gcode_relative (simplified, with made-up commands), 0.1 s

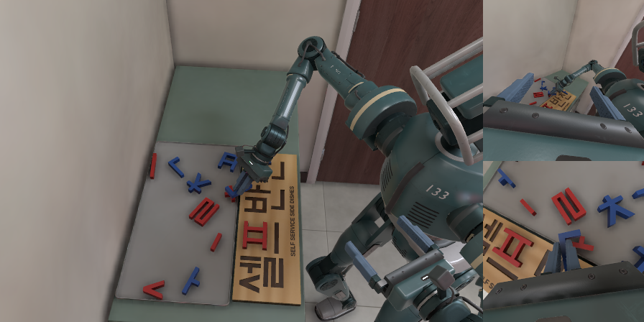R 397 -353 875, 58 11 -81, 18 -98 -1, 11. L 346 124 1291, 5 -100 -7, -100 -5 0, 110. Base. Camera 744 367 1946, -29 -58 -76, -91 42 2

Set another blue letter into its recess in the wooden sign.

T1 G91 G1 X-10.2 Y5.3 Z0.2 A-0.1 B0.0 C4.0 S0.0
